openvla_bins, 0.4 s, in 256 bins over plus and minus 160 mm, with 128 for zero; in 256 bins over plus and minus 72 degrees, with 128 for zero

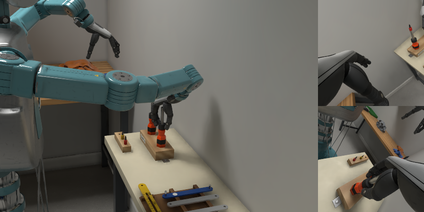R 11 65 1452, -4 93 36, -68 -29 67, 30, tips 15 24 124, 24 69 125, 6 70 125. L -228 -205 1654, -3 93 36, -94 9 -32, 96, tips 15 12 123, 21 -106 124, 4 -106 125. Base. Camera 705, 3 -93 -36

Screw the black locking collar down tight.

128 128 128 129 119 125 80 128 128 128 128 128 128 128 128 128 128 128 128 128 128 128 255 128 128 128 128 128 128 128 128 128 128 128 128
